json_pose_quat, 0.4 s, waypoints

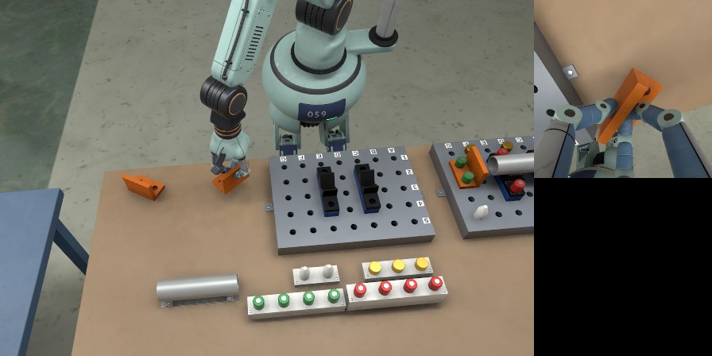R 330 -282 100, 1 -1 -100, -78 -62 0, 6, tips 0 -15 146, 5 7 144, -6 7 143. Base. Camera 989 -241 961, -59 4 -81, 11 99 -3
{"arm": {"position": [0.330, -0.282, 0.100], "rotation": [0.004, 0.900, -0.435, 0.007], "gripper": 0.006, "thumb": [0.000, -0.015, 0.146], "index": [0.005, 0.007, 0.144], "middle": [-0.006, 0.007, 0.143]}, "base": [0.000, 0.000, 0.000]}

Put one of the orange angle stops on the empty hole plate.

{"arm": {"position": [0.342, -0.232, 0.115], "rotation": [0.003, 0.953, -0.301, 0.006], "gripper": 0.012, "thumb": [0.000, 0.011, 0.130], "index": [-0.010, -0.014, 0.128], "middle": [0.006, -0.012, 0.131]}}
